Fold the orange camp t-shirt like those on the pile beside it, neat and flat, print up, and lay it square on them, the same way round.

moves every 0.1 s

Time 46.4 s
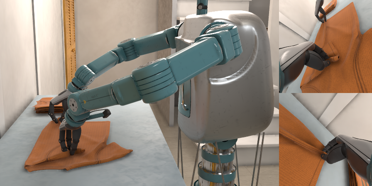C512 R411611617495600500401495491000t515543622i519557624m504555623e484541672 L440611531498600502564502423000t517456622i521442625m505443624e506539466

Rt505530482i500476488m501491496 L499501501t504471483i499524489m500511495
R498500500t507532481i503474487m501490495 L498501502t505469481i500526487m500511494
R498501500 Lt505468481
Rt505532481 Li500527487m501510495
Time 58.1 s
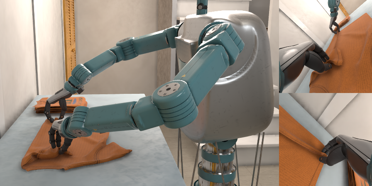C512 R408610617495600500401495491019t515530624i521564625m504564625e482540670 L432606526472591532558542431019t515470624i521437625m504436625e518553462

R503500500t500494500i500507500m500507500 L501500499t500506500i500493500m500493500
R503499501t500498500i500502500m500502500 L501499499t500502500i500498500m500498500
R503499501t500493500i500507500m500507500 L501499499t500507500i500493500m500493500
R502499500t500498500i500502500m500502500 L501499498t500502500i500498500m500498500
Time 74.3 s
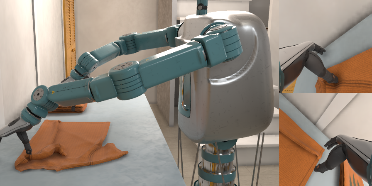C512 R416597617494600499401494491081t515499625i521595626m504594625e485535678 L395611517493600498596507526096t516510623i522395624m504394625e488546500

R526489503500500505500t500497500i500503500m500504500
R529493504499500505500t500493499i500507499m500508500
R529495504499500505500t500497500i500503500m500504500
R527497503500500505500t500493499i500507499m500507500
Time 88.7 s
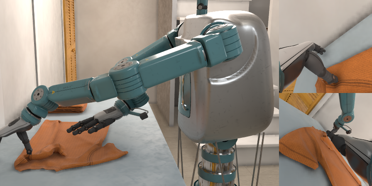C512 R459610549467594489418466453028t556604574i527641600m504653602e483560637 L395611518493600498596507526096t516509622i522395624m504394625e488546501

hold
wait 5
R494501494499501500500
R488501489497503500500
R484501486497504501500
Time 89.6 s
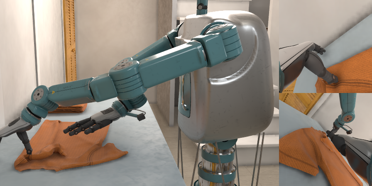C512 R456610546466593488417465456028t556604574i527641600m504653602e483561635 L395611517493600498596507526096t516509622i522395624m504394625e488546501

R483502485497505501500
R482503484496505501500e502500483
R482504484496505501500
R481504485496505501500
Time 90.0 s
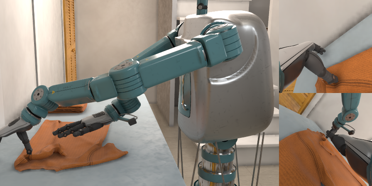C512 R448611539464592486415462464028t556604574i527641600m504653602e484561628 L395611517493600498596507526096t516509622i522395624m504394625e488546501

R483506485497504500500 Lt501498500
R484506486497504501500e508507484
R486508488497503501500e511510486
R488509491498502501500e510509488
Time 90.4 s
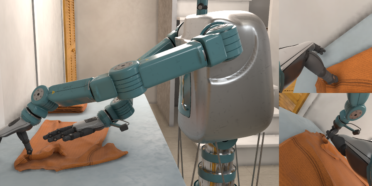C512 R441614534463592485413460470028t556604574i527641600m504653602e487564621 L395611517493600498596507526096t516509622i522395624m504394625e488546501

R489510493499502500500
R492511495499501500500
R494513497e507507494
R496516498e511511494
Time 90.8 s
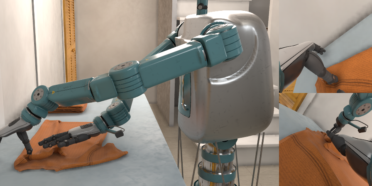C512 R438619532463591484413460472028t556604574i527641600m504653602e490566617 L395611518493600498596507526096t516509622i522395624m504394625e488546501

R496518498
R498519499
R499516500
R502510501
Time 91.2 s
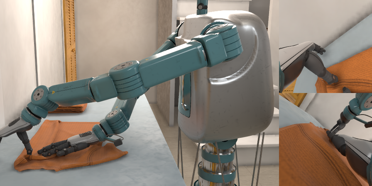C512 R438626532463591484413460472028t556604574i527641600m504653602e494569614 L395611517493600498596507526096t516509622i522395624m504394625e488546501

R506504502
R508501503
R508501503
R508501503
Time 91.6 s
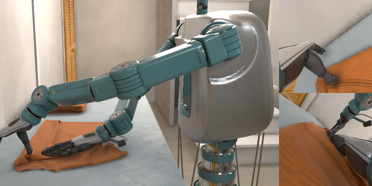C512 R441626533463591484413459472028t556604574i527641600m504653602e495571616 L395611517493600498596507526096t516509622i522395624m504394625e488546501

R508500502
R508500502
R508501503
R507501503
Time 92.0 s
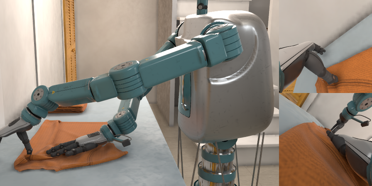C512 R444626534463591484413459472028t556604574i527641600m504653602e495572618 L395611517493600498596507526096t516509622i522395624m504394625e488546501

R507501503
R508500502
R508500503
R508501503
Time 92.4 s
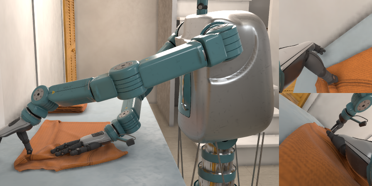C512 R448626535463591484413459472028t556604574i527641600m505653602e496573620 L395611517493600498596507526096t516509622i522395624m504394625e488545501

R507501503
R508501502e505507504
R507501502e507508504
R505501502
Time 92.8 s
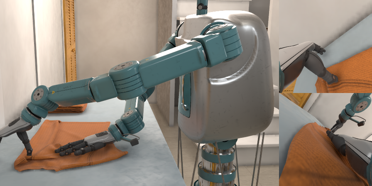C512 R451626536463591484413460471028t556604574i527641600m505654602e498576622 L395611517493600498596507526096t516509622i522395624m504394625e488546501

R501500501
hold
hold
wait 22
R503501501
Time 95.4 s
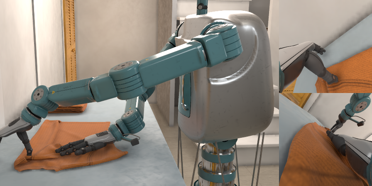C512 R451626536463591484413459472028t556604574i527641600m505654602e498576622 L395611517493600498596507526096t516509622i522395624m504394625e488546501

R506501502
R508500502
R508500502
R508501502
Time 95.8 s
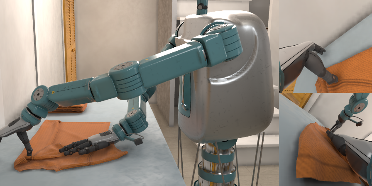C512 R454626537463591484413459472028t556604574i527641600m505653602e499577624 L395611517493600498596507526096t516509622i522395624m504394625e488546501

R508501503
R508500503
R507500502
R507501502
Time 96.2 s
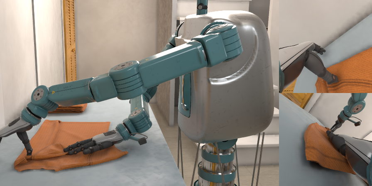C512 R458626538463591484413459472028t556604574i527641600m505653602e500578625 L395611517493600498596507526096t516509622i522395624m504394625e488546501

R508501502
R508501503
R508500503
R508500502
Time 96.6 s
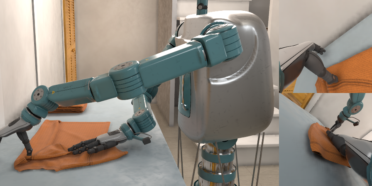C512 R461626539463591484413460472028t556604574i527641600m505653602e501580627 L395611517493600498596507526096t516509622i522395624m504394625e488546501

R507500502e499500502
R505496503
R502491505
R502487506
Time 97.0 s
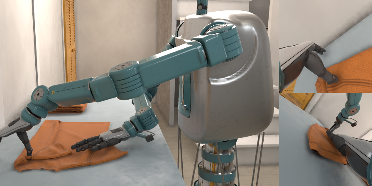C512 R463624541463591484413459472028t556604574i527641600m505653602e501580628 L395611517493600498596507526096t516509622i522395624m504394625e488546501

R503485507
R503484507
R503485507
R503486505
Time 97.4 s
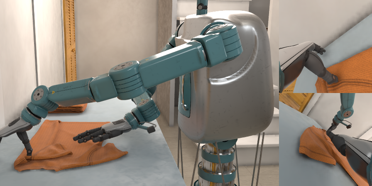C512 R465617544463591484413460472028t556604574i527641600m505653602e499579632 L395611517493600498596507526096t516509622i522395624m504394625e488546501

R502489505
R501493503
hold
hold
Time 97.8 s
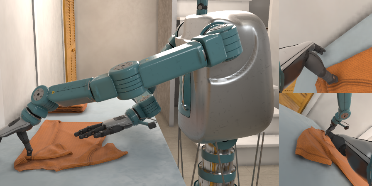C512 R466615545463591484413460472028t556604574i527641600m505653602e499579633 L395611517493600498596507526096t516509622i522395624m504394625e488546501

hold
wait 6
R499495505501501499500e495496504 L500495500t500497501i500501500m500501500
R498489511502501498500 L500487501t500494502i500503501m500503500
R497485516502501497500 L501480501t500495502e498488489
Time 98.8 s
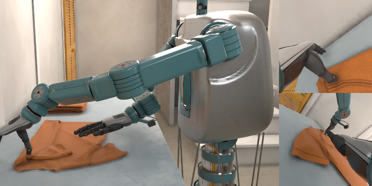C512 R465612547464592485412461472028t556604574i527641600m505653602e497578635 L395609517493600498596507526095t516507623i521398626m504395625e488545499

R498484518502501496500 L503478502500500500500t499499502i500502500m500504500
R498483520503502495500 L506477501500500499500t499502501
R497482522503502495500 L508477501500501498500t499500500i500499499
R497481524503502495500 L512476502500502498500i500498499m500503500
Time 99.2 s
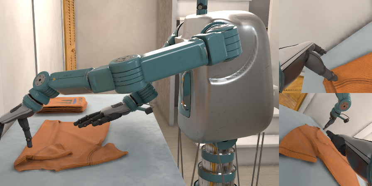C512 R464605555470595489409468472028t556604574i527641600m505653602e495575641 L397599518494600498596507526090t515506625i521404627m504399625e489539493

R496481526503502495500e491490517 L517476502501502498500t500497500m500505500
R495482527503503495500e491489518 L523476503501502497500
R494483529502503495500e494490520 L526476503501502497500t500497500i500499498m500504500
R495484531502503494500e497491523 L530477504501503497500t500495501i500496499m500501500
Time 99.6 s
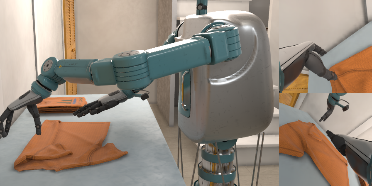C512 R463598567476597493406475475028t556604574i527641600m505653602e492571649 L406589519496600499597504523084t515503624i521404627m504404625e492535483

R494485532501503494500e498490525 L533480504501503497500t500484501i500503501m500505500
R494486532501503495500e498489525 L533484504500503497500t500497500i500499499m500503500
R493486534501503495500 L533488505500503498500t500499499i500504499m500505500
R493486534501503495500 L532492505501503498500t500502499i500502499m500501500e512494482
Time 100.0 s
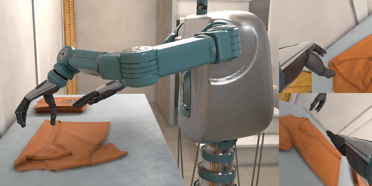C512 R461592581484599495404483478028t556604574i527641600m505653602e492567660 L420582521499600499598501518074t515495625i521405626m504408625e497532474

R493486534502504495500 L532495504501503499500t500488500i500504501m500506500e512495484
R493488534502504495500 L532497504500503499500t500499500i500500499m500502500e512497485
R493489534501503495500 L532497504500503499500t500499500i500505499m500504500
R493490533501503495500 L531497504500502499500t500498500i500498500
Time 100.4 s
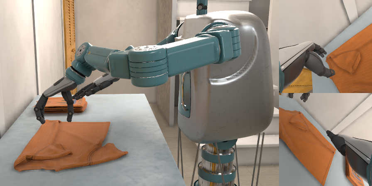C512 R458586595491600497402490483028t556604574i527641600m505653602e493562671 L433580523499600500599501514067t515492625i521409626m504412625e502530467

R493490532501504496500 L531497504500502499500t501485499i500504501m500505500
R493492531501504496500 L530498504500502499500t500499500i500503500m500503500
R493494530501503497500 L529499504500502499500t500501500i500507499m500504500
R493495528501502497500 L527500504500502499500i500507499
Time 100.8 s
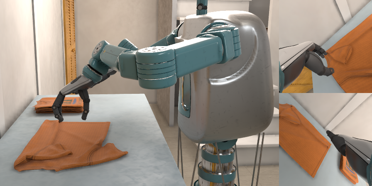C512 R456583608496600499401496488028t556604574i527641600m505653602e497557681 L446579524500600500599500511057t515487625i521413626m504416625e507531462

R494496525501502497500 L525500503500502500500t500494499i500498500
R494497523501503497500e508487517 L522500503t500499500i500501500m500502500e507497494
R495498519 L518500502500501499500t500499500i500502500m500501500
R497498512 L511500502500501499500t500488498i500512499m500506499
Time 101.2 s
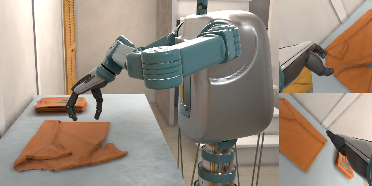C512 R453581618500600500400500491028t556604574i527641600m505653602e501552688 L455579525499600500600501509054t515485624i521415626m504418625e510530460

Lt500501500i500501500m500501500
Lt500501500i500501500m500501500
Lt500508501m500498500
Lt500504500m500499500
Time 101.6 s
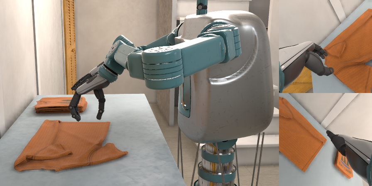C512 R453581619500600500400500491028t556604574i527641600m505653602e501551689 L457579526500600500600500509050t515484624i521419626m504420625e510530460

Rt504498501i500501499
Rt517484509i498493507m500494506
Rt522457527i496479517m500479516
Rt504429542i495474519m500469519
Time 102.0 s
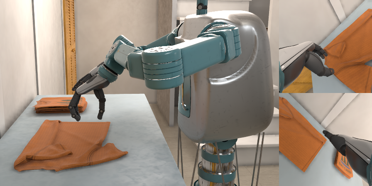C512 R453581619500600500400500491035t571589584i525634608m505646609e501551689 L456579526500600500600500509052t515487624i521419626m504420625e510530460

Rt464411542i496475516m500462516
Rt440422524i498482509m500473508
Rt450451507
Rt473477497
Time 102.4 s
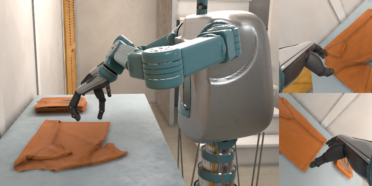C512 R453581619500600500400500491096t525496625i521607624m505608625e501551689 L456579526500600500600500509052t515487624i521419626m504420625e510530460

hold
Rt496497499
hold
hold
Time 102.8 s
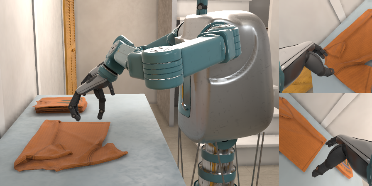C512 R453581619500600500400500491096t516488623i521606624m505607625e501551689 L456579526500600500600500509052t515487624i521419626m504420625e510530460

hold
R502503499500501500500t500504501i500491501m499495500 L505501503500496500500t500499500i500501500m500501500
R504506498t500510501i500485501m499489500 L510502506500493500500i500502500
R506508498500501500500t500511501i500485501m500487500 L514504508500491501500t500495500i500503500
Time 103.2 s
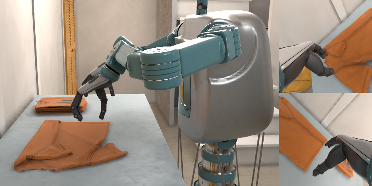C512 R454582619500600500400500492092t515492624i521597625m504602625e501552689 L458579527500600500599500514051t515486624i521420626m504420625e509531461

R507508498500502500500t500513500i500487500m500487500 L515505509500490501500t500498500i500502500m500502500
R508510498500502501500t500512500i500487500m500487500 L516506510499489500500t500495500i500503500
R507511497t500512500i500488500m500488500 L516507510499488500500t499500500i500501500m500502500
R507512497500501500500t500513500i500488500m500488500 L517509510500488500500t500501500
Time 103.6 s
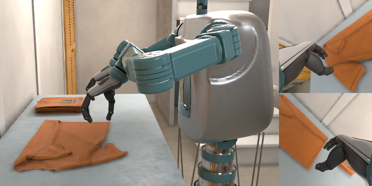C512 R457587618499600500400499494060t515507624i521580625m504586625e503554689 L465582531499600499596501529045t515482624i521423626m504422625e504534466

R507512497500502500500t500512500i500489500m500488500 L517510510500488501500t500501500i500501500m500500501e487510518
R508513498500502501500t500510500i500495500m500488500 L517512510499488501500m500501500e485506519
R507514498500502501500t500509500i500496500m500495500 L516513510499489500500m500501500e485503520
R506515498t500503500m500495500 L514515509500490500500t500495499i500503499m500502499e486501519
